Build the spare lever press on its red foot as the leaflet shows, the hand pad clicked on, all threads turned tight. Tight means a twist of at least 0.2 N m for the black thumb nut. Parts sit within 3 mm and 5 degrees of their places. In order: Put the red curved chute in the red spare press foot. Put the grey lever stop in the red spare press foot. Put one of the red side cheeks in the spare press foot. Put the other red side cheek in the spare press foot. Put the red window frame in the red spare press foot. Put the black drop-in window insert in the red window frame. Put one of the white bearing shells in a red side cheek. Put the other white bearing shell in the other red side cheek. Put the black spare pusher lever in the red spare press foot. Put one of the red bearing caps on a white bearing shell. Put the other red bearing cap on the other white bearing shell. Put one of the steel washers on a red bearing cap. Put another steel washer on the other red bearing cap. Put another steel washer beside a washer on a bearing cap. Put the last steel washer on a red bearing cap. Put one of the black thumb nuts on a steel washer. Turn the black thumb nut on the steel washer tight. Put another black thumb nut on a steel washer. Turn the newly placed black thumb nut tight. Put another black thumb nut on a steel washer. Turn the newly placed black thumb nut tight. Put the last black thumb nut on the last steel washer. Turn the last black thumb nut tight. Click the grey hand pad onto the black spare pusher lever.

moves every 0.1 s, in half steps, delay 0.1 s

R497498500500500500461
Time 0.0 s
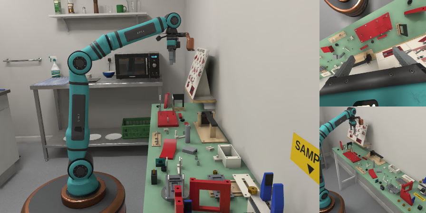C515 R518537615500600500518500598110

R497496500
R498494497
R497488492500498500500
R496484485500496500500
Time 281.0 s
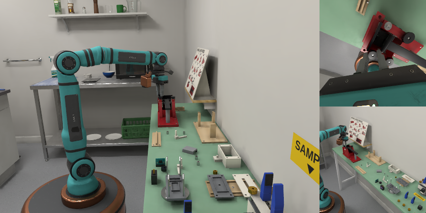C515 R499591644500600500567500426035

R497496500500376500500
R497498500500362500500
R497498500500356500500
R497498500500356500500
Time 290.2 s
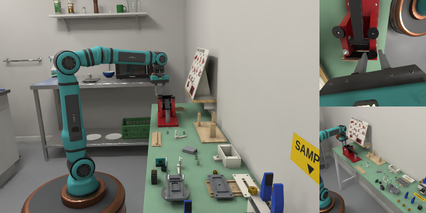C515 R499590644500600499406500465032

R499496498500354500500
R498498497500356500500
R496498498500364500500
R499498498500400500500
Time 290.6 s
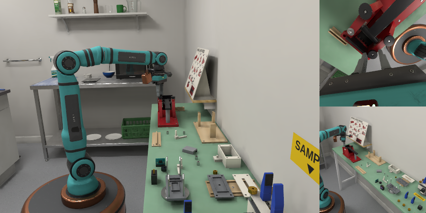C515 R499590643500600500459500409032

R499498498500442500500
hold
hold
hold
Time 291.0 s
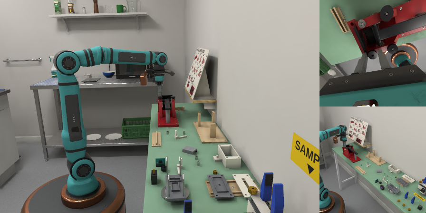C515 R499590643500600500492500400032

R497496500
hold
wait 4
R497496500500542500468
R497498500500586500500
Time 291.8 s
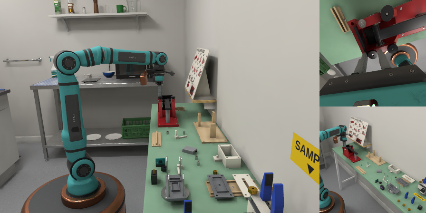C515 R499590644500600500488500401029

R497498500500622500500
R497498500500638500500
R497498500500642500500
R497498500500644500500
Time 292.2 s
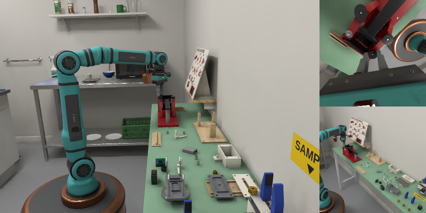C515 R499590644500600500428500431024

R497498500500644500500
R497498500502644499500
R497498500502644499500
R497498500502646499500
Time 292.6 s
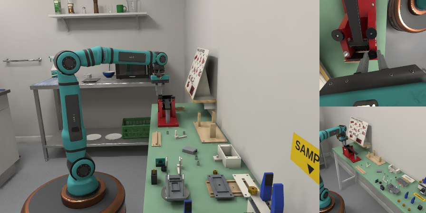C515 R499590643500600500400500502024

R497498500502646499500
R497498500502644499500
R497498500502644499500
R497498500500644500500
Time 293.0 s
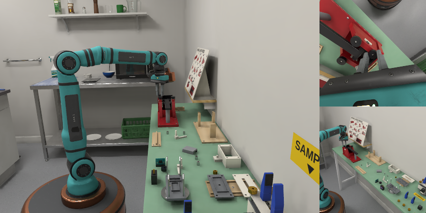C515 R499590644500600500424500565024

R497498500500644500500
R497498500500644500500
R497498500500644500500
R497498500500644500500
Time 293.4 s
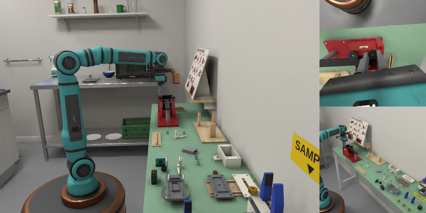C515 R499590644500600500502500600024

R497498500500644500500
R497498500500644500500
R497498500500644500500
R497498500500646500500
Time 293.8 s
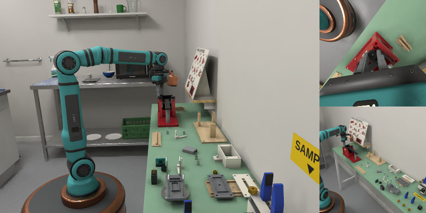C515 R499590644500600500572500569024

R497498500500646500500
R497498500500644500500
R497498500500644500500
R497498500500644500500
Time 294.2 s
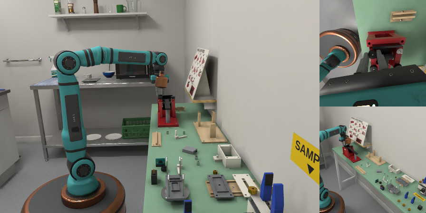C515 R499590644500600500600500507024

R497498500500644500500
R497498500500638500500
R497498500500600500500
R497498500500558500500
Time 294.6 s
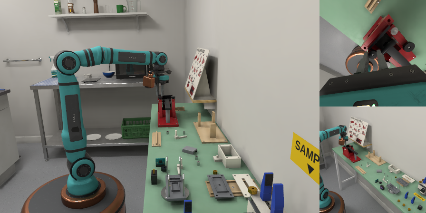C515 R499590644500600500577500436024

hold
hold
hold
hold
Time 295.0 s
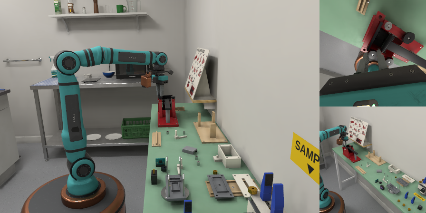C515 R499590644500600500565500424024

R497498500500456500510
R497498500500412500508
R497498500500376500500
R499496498500362500500
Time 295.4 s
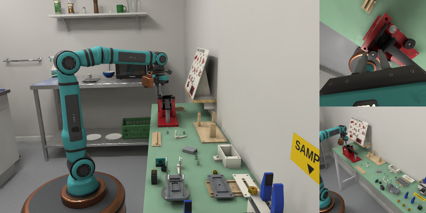C515 R499590644500600500582500443032

R499496498499358498500
R499496498499356498500
R496498498500356500500
R496498498500356500500
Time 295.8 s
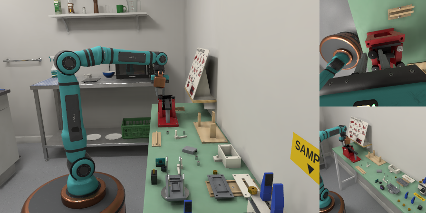C515 R499590644500600500599500516032

R498498497500356500500
R499496498502356499500
R499496498502356499500
R499496498502356499500
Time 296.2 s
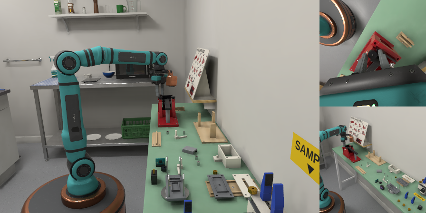C515 R499590644500600500558500581032

R496498498500356500500
R496498498500356500500
R496498498500356500500
R499498498500356500500
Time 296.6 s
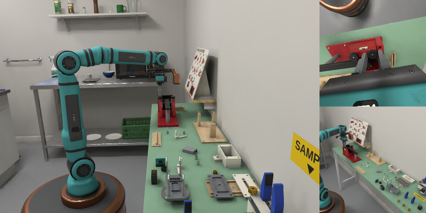C515 R499590644500600500474500597032

R499496498500356500500
R499496498500356500500
R499496498500356500500
R498498497500356500500
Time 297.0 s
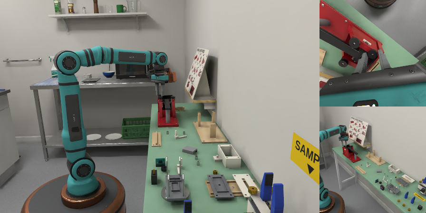C515 R499590644500600499419500559032

R498498497501354502500
R496498498501354502500
R497496500501356502500
R497496500500364500500
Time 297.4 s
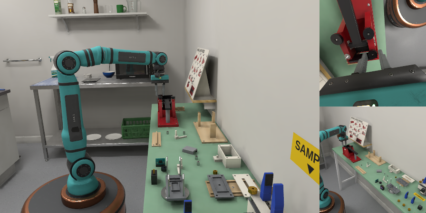C515 R499590644500600500401500483032

R499496498500400500500
R499498498500442500500
hold
R499498498500492500500
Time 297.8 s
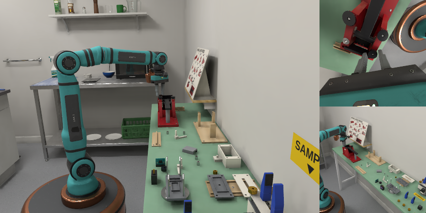C515 R499590644500600500423500436032

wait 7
R498498497
hold
hold
R497498500500544500468
R497498500500586500500
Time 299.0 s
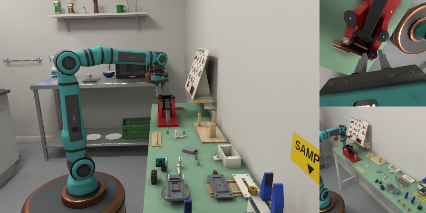C515 R499590643500600500424500435032

R497498500500622500500
R497498500500636500500
R497498500502642499500
R497498500502644499500
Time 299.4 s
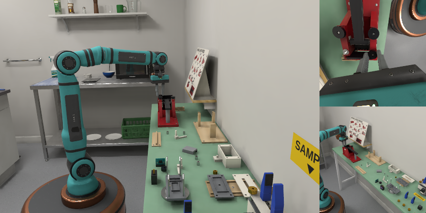C515 R499590643500600500402500483024

R499498498502644499500
R499498498502644499500
R499498498500644500500
R499498498500644500500
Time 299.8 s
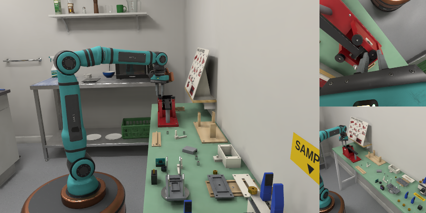C515 R499590643499600500424500565024

R499498498500644500500
R499498498499644498500
R499498498499644498500
R499498498499644498500
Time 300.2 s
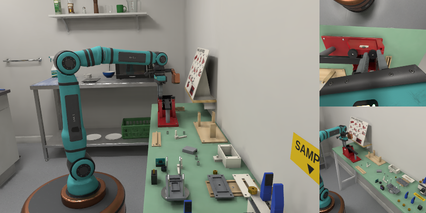C515 R499590644499600500492500600024

R499498498499644498500
R499498498499644498500
R499498498499644498500
R499498498500636500500
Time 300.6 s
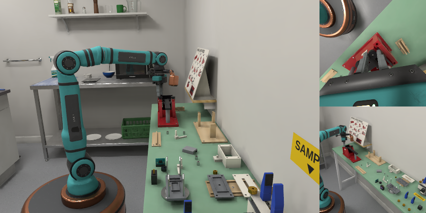C515 R499590644500600500557500582024

R499498498500600500500
R499498498500558500500
hold
hold
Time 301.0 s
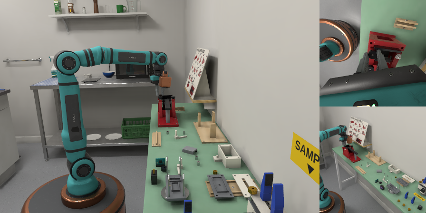C515 R499590644500600500594500534024

hold
hold
R499498498500538500500
R499498498500568500500
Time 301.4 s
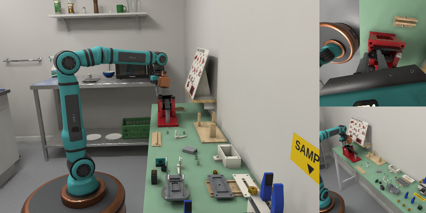C515 R499590644500600500595500533024

R499498498500568500500
R498498497500544500500
hold
hold
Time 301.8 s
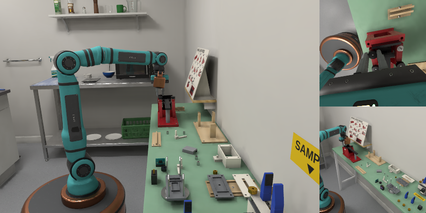C515 R499590644500600500600500502024

hold
R498498497500504500500
hold
hold
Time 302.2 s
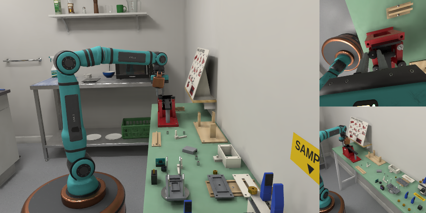C515 R499590644500600500600500501024

R498498497500538500500
R498498497500570500500
R498498497500570500500
hold
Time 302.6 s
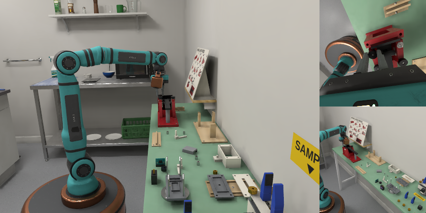C515 R499590644500600500599500487025

hold
hold
hold
hold
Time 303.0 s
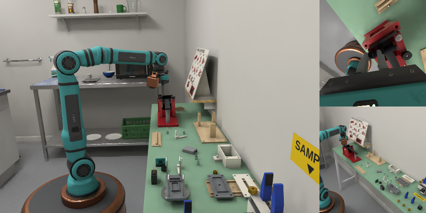C515 R499590643500600500595500468025

R499498498500538500500
R499498498500570500500
R499498498500570500500
hold
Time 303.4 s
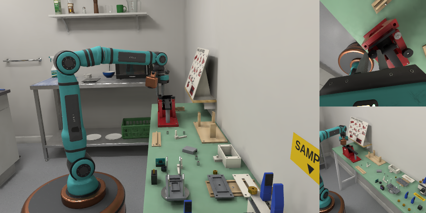C515 R499590643500600500589500455025

hold
hold
hold
hold
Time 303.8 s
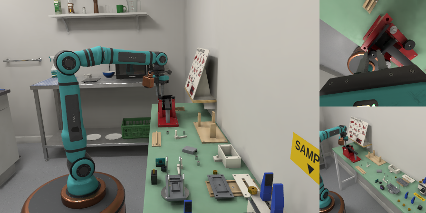C515 R499591643500600500579500439023

R499498498499502498510
R499498498499502498509
hold
R497498500502500499500
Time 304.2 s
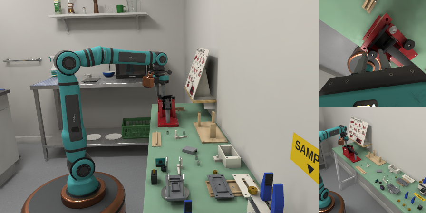C515 R499591643500600499579500438032

hold
hold
hold
R499494498500500500506
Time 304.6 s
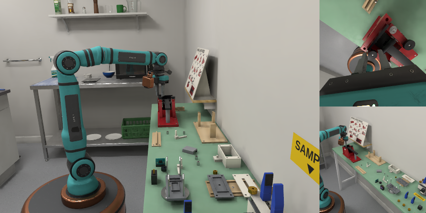C515 R499591644500600500579500438032

R498490497
R498482494500498500500
R498472487500494500500
R497462467500484500500
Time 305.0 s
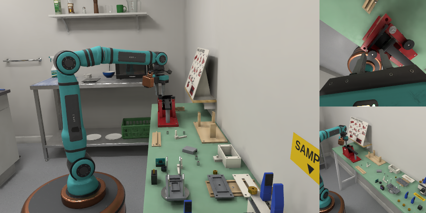C515 R499589643500600500579500439038

R498456444500472500500
R498460408500454500500
R499470380500438500500
R500486354500426500500
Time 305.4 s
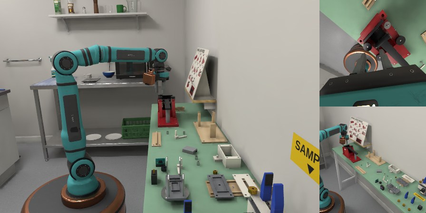C515 R499584636500600500586500449038

R500496339499418498500
R499504330499412498500
R499508327497410500500
R498512326497410500500
